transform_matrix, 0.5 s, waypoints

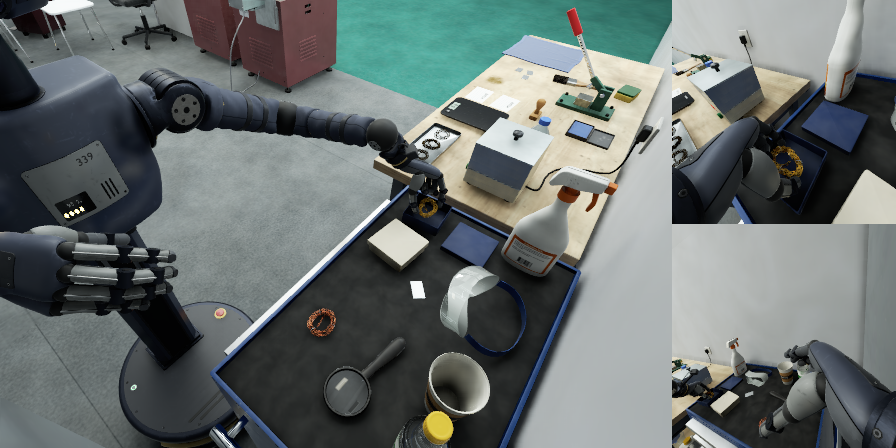R 417 -28 1302, 15 81 -56, 94 6 34, 96, tips 15 -12 123, 21 106 124, 4 106 125, -13 107 122, -28 104 102. L 527 568 1000, 36 -22 -91, -52 -86 0, 34, tips 15 -14 124, 15 -80 125, 6 -45 64, -10 -42 58, -22 -42 52. Camera 752 -87 1630, -42 53 -73, 77 64 2
right matrix: -0.312 0.938 0.149 0.417 0.578 0.063 0.813 -0.028 0.753 0.340 -0.562 1.302; gripper: 0.096; thumb: 0.015 -0.012 0.123; index: 0.021 0.106 0.124; middle: 0.004 0.106 0.125; ring: -0.013 0.107 0.122; little: -0.028 0.104 0.102
left matrix: 0.776 -0.517 0.361 0.527 -0.469 -0.856 -0.217 0.568 0.422 -0.001 -0.907 1.000; gripper: 0.034; thumb: 0.015 -0.014 0.124; index: 0.015 -0.080 0.125; middle: 0.006 -0.045 0.064; ring: -0.010 -0.042 0.058; little: -0.022 -0.042 0.052

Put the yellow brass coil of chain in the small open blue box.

right matrix: -0.313 0.938 0.149 0.416 0.578 0.064 0.813 -0.028 0.753 0.341 -0.562 1.302
left matrix: 0.776 -0.517 0.362 0.527 -0.470 -0.856 -0.216 0.568 0.422 -0.002 -0.907 0.985; gripper: 0.018; thumb: 0.016 -0.021 0.124; index: 0.016 -0.073 0.125; ring: -0.010 -0.042 0.057; little: -0.021 -0.041 0.053
